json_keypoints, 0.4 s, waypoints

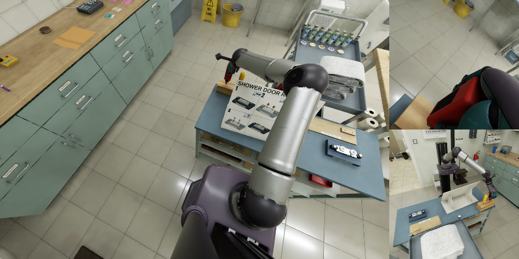R 733 254 936, 1 5 -100, 99 15 2, 35, tips 22 22 124, 20 73 125, 4 71 125, -12 66 122, -28 69 110. Base. Camera 1 179 1581, 40 17 -90, 39 -92 0
{"arm": {"points": [731.7, 248.6, 1055.8, 705.7, 250.1, 935.4, 760.3, 258.7, 936.4], "thumb": [22.1, 22.0, 124.0], "index": [19.8, 73.2, 125.2], "middle": [3.9, 71.4, 125.1], "ring": [-11.8, 66.1, 121.6], "little": [-27.7, 69.4, 109.6]}, "base": [0.0, 0.0, 0.000]}

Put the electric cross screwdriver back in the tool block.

{"arm": {"points": [732.1, 248.2, 1055.7, 702.6, 249.2, 935.2, 764.5, 258.9, 936.5], "thumb": [22.0, 16.8, 124.2], "index": [19.9, 77.8, 125.6], "middle": [3.8, 75.8, 125.3], "ring": [-12.0, 71.1, 121.7], "little": [-27.7, 74.4, 109.6]}, "base": [0.1, 0.5, 0.000]}
